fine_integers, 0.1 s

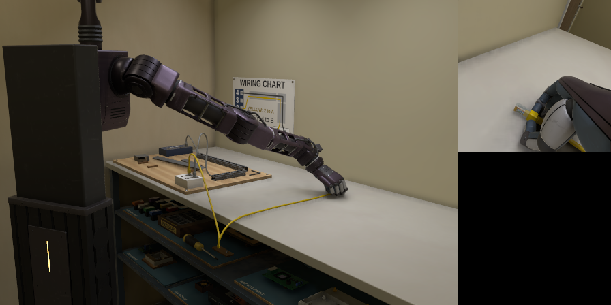R 483 -630 848, 37 -16 -92, -40 -92 0, 5, tips 14 24 90, 15 47 92, 5 36 62, -8 33 56, -18 33 50. Base. Camera -1001 -890 1287, 90 40 -20, 40 -92 0
48342,-62971,84799,29332,-6060,6136,511,1437,2426,9032,1536,4749,9185,529,3645,6227,-832,3350,5577,-1820,3281,5025,0,0,0

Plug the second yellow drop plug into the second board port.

48392,-63011,84681,29330,-6057,6136,27,1537,2926,8832,1636,4449,8885,529,3645,6027,-832,3350,5377,-1720,3281,4824,-1,-5,1
